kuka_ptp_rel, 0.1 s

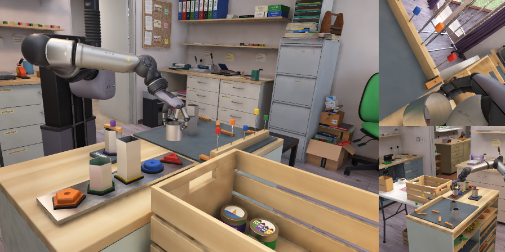R joints 129 68 49 107 -106 -55 50, 536 -271 105, 1 0 -100, 99 -10 1, 44, tips 13 11 105, 20 67 105, 5 68 105, -8 35 48. Torso joints 737. Base. Camera 810 -1016 340, -28 92 -28, 95 30 5

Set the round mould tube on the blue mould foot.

PTP_REL {A1 0.93, A2 1.57, A3 -0.61, A4 -2.55, A5 -0.16, A6 -0.71, A7 -0.98}
GRIP(29.4)
